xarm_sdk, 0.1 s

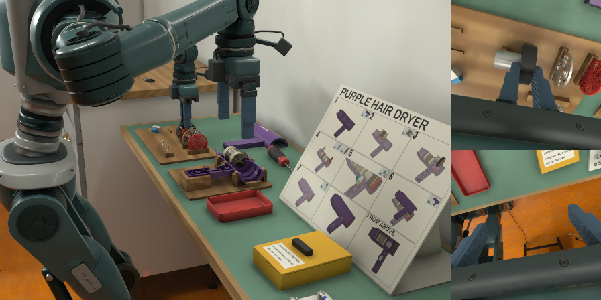R 288 -390 256, 0 0 -100, 0 -100 0, 110. L 373 247 63, 0 0 -100, 3 -100 0, 17. Base. Camera -47 -1270 543, 32 88 -34, 94 -34 0
right.set_servo_cartesian([287.6, -390.1, 256.2, -179.9, -0.2, 0.0])
right.set_gripper_position(850)
left.set_servo_cartesian([372.9, 246.8, 62.6, -179.7, -0.1, 1.9])
left.set_gripper_position(133)
base.move(0.0, 0.0, 0.0)

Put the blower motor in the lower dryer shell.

right.set_servo_cartesian([287.5, -390.1, 256.2, -179.9, -0.2, 0.0])
left.set_servo_cartesian([374.9, 237.5, 93.6, -179.8, -0.1, 1.9])
left.set_gripper_position(72)
base.move(-0.1, 0.0, 0.0)
